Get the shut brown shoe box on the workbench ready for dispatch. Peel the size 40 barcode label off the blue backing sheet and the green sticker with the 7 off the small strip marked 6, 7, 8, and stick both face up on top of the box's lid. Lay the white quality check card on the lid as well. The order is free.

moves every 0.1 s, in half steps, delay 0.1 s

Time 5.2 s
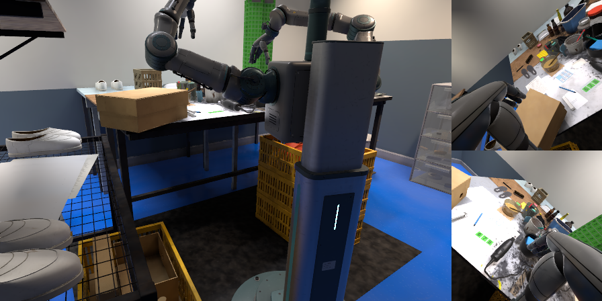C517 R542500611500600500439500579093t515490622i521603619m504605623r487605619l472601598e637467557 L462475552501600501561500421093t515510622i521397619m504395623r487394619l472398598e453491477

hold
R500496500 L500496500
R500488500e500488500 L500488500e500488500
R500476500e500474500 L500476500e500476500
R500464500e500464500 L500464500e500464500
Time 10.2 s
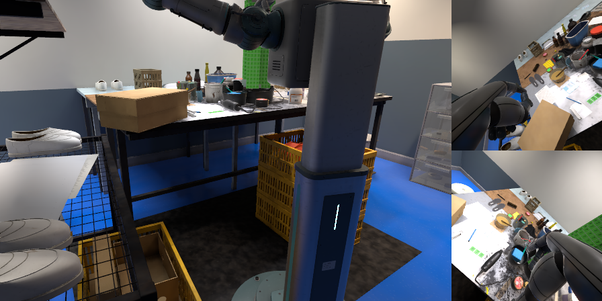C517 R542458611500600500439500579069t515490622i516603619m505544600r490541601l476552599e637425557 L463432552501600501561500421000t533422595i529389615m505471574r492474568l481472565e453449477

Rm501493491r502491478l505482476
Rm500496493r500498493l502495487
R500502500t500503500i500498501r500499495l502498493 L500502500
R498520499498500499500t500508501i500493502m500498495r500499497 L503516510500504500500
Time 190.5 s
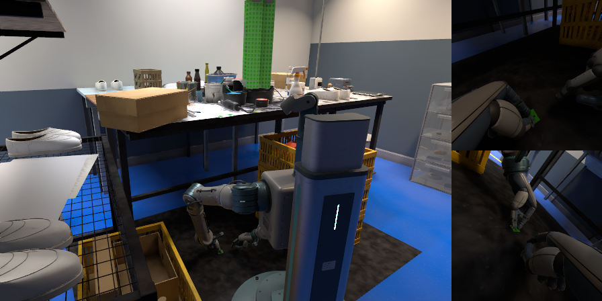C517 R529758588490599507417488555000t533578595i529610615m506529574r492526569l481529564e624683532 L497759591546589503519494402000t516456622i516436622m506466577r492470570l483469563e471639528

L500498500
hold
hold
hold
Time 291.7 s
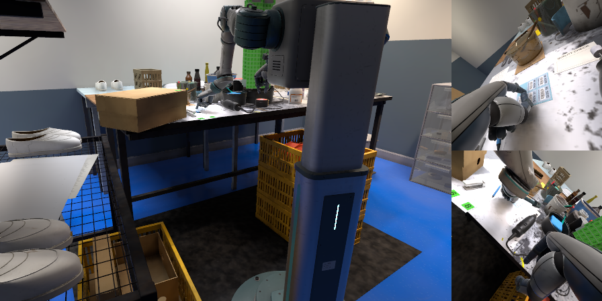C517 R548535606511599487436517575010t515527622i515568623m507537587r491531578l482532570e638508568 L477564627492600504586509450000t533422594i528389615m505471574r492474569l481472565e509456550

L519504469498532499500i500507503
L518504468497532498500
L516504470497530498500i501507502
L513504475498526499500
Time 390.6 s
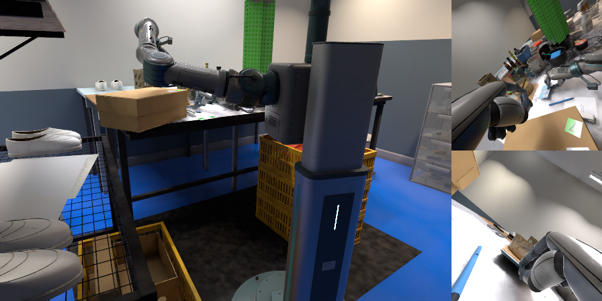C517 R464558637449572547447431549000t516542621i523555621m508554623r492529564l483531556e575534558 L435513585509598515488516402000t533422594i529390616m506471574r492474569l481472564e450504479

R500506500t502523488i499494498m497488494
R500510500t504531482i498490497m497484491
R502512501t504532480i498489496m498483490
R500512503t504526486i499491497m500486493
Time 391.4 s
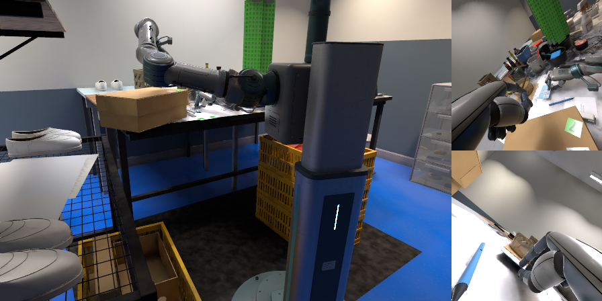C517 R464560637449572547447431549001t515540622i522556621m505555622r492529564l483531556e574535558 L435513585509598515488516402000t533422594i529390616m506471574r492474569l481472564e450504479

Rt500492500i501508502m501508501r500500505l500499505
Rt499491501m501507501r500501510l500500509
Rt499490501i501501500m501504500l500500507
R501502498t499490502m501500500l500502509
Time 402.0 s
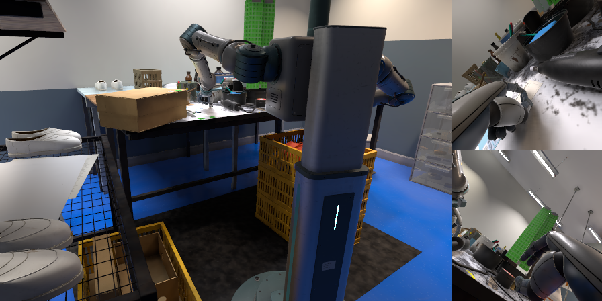C517 R571545608462547579479412542028t515526622i524569623m506569623r491531579l481532570e679526542 L481564637498599515510515402000t533422595i527390615m506471574r492474569l481472564e473478531

L524506459
L522506459i501505502
L520506458i501505503
L514506456
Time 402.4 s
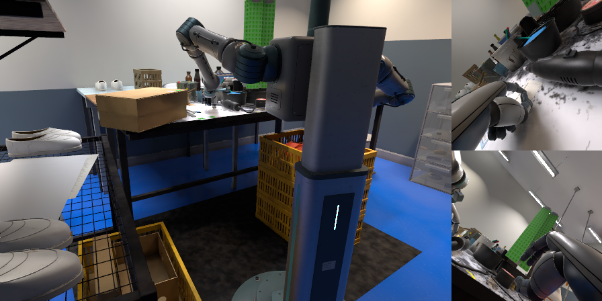C517 R571545608462547579479412542028t514526622i524569623m506569623r491531579l481532570e679526542 L486564629498599515511515402000t533422595i529390615m506471574r492474569l481472564e469475525

L510506455
L510506455
L510506455i500508503
L510506455i499508503
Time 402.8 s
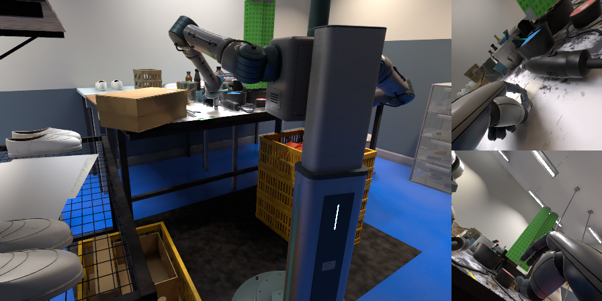C517 R571545608462547579479412542028t514526622i524569623m506569623r491531579l481532570e679526542 L488564620498599515511515402000t533422595i530389616m506471574r492474569l481472564e464475518

L511506456
L514506456
L518506457i499507502
L523506460
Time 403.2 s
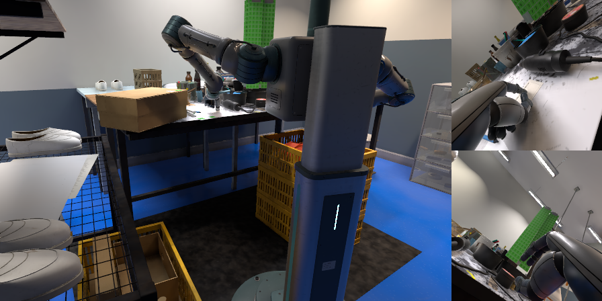C517 R571545608462547579479412542028t514526622i524569623m506569623r491531579l481532570e679526542 L490564611498599515511515402000t533422595i529391616m506471574r492474569l481472564e460476511

L525506461
L525506461i500504501
L523506460i501504501
L523504460498500499500i501504501
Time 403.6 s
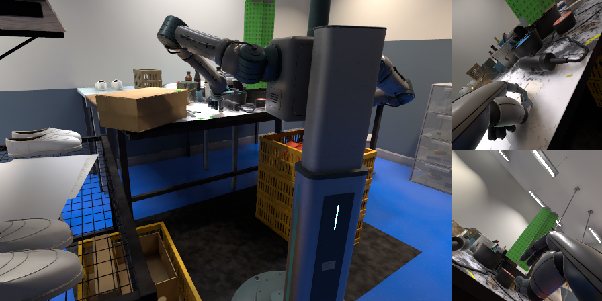C517 R571545608462547579479412542028t514526622i524569623m506569623r491531579l481532570e679526542 L495564602498599515511515402000t533422595i528391616m506471574r492474569l481472564e457477507

L524504463
L525504461i500503501
L524504463
L522504462
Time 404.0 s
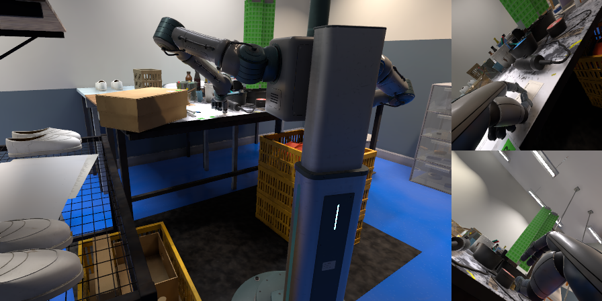C517 R571545608462547579479412542028t514526622i524569623m506569623r491531579l481532570e679526542 L500565594498599515511515402000t533422595i529391616m506471574r492474569l481472564e455479503

L521504463
L519504469
L515504476
L511506481
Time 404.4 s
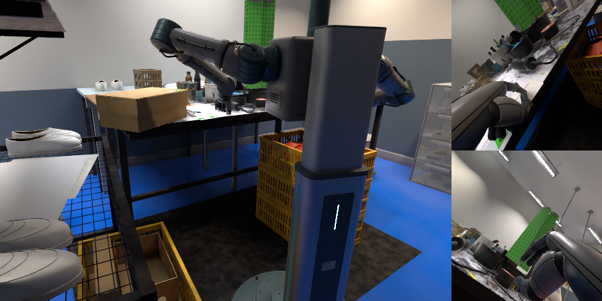C517 R571545608462547579479412542028t515526622i524569623m506569623r491531579l481532570e679526542 L504565587498599515511515402000t533422595i529391616m506471574r492474569l481472564e454480500

L508506489
L503504495
Li500504502
L501504498
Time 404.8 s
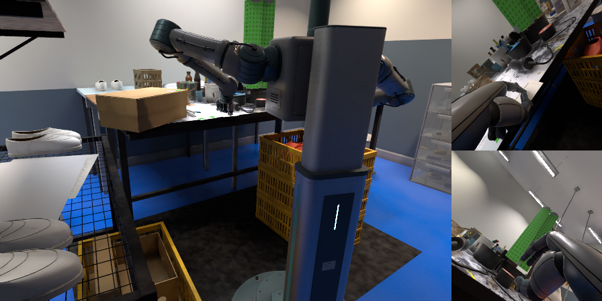C517 R571545608462547579479412542028t514526622i524569623m506569623r491531579l481532570e679526542 L505565586498599515511515402000t533422595i529390615m506471574r492474569l481472564e454480499

hold
L501496498500498500500i501505502
L501480498503492500500
L504468498509484501500
L511466498517478507500i500498500
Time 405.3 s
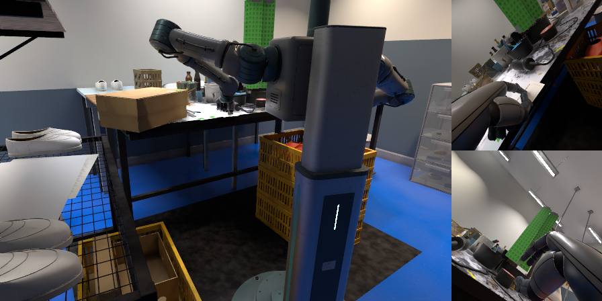C517 R571545608462547579479412542028t514526622i524569623m506569623r491531579l481532570e679526542 L506562585498599517515517403000t533422595i529394617m506471574r492474569l481472564e454479499

L520476497523478509500i499496499
L521488498526478511500i499496498
L521494498529478511500
L524496497529480511500i500499499
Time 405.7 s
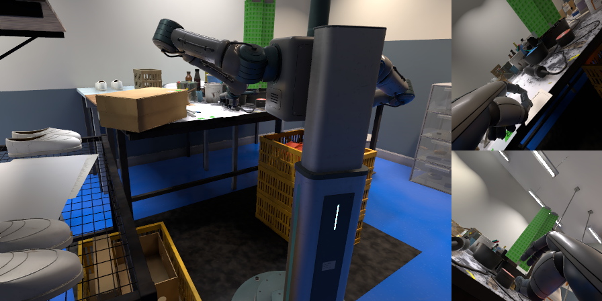C517 R571545608462547580479412542028t515526622i524569623m506569623r491531579l481532570e679526542 L509558585489595530528532410000t533422595i529391616m506471574r492474569l481472564e456479505

L524500497526480511500
L524502497526480511500e534548573
L521504498528482512500e526570560
L518508498528486512500e513600536
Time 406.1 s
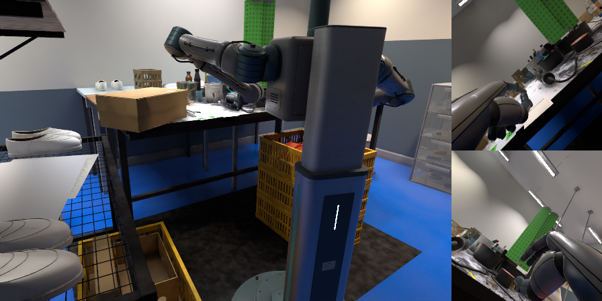C517 R571545608462547580479412542028t514526622i524569623m506569623r491531579l481532570e679526542 L513557585475585546538553424000t533422595i529390615m506471574r492474569l481472564e462485521

L514514500527490514500e503632507
L507522497529492518500e502638487
L501526496529494518500e506618477
L500522497524496515500e509586477
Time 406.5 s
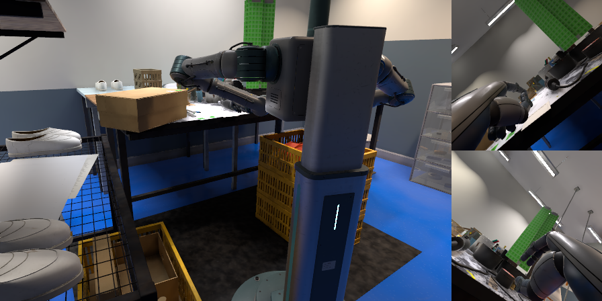C517 R571545608462547579479412542028t515526622i524569623m506569623r491531579l481532570e679526542 L516559585463571560537571440000t533422595i529390615m506471574r492474569l481472564e464511524

L498516499515498510500e506548485
L498508499508498506500
hold
L500502500500500500500
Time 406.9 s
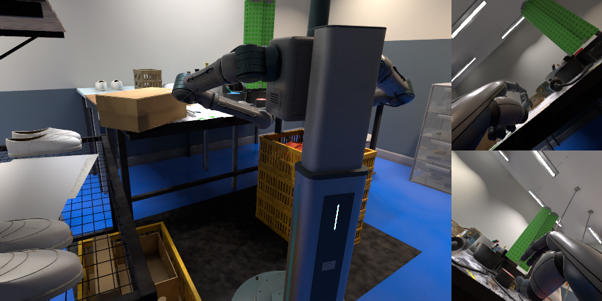C517 R571545608462547579479412542028t514526622i524569623m506569623r491531579l481532570e679526542 L516562585456560567532580450000t533422595i529390615m506471574r492474569l481472564e465523521

hold
Lt500501501
Lt499512512i499501501m500498510r500499500
Lt495534524i497504502m499485530r500499502l501499501
